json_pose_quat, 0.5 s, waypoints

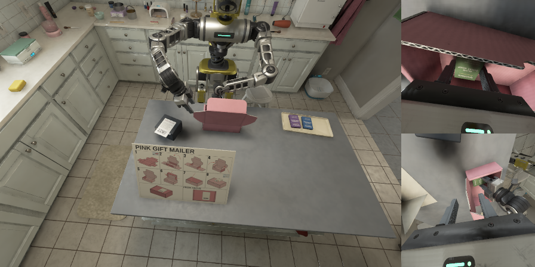R 569 -157 1092, -10 41 -91, -99 3 13, 48. L 479 -20 881, 34 -1 -94, 4 100 0, 54. Base. Camera 1146 -100 1715, -56 -1 -83, -5 100 3
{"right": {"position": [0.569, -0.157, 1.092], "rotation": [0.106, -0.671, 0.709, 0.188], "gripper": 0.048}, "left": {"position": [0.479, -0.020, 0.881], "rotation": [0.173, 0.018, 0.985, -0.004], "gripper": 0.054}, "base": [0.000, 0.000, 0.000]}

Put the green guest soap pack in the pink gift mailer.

{"left": {"position": [0.479, -0.021, 0.883], "gripper": 0.066}}
